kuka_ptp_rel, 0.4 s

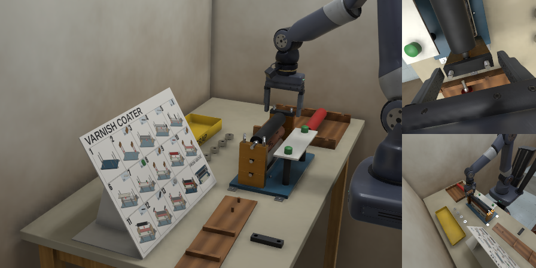R joints 19 24 98 0 57 72, 432 -123 146, 1 0 -100, 100 -1 1, 92. Torso joints 475. Base. Camera 14 1480 705, 37 -85 -37, -92 -40 2

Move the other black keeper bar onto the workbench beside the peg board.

PTP_REL {A1 -0.01, A2 0.08, A3 -0.16, A4 -0.03, A5 0.24, A6 0.01}
GRIP(39.2)
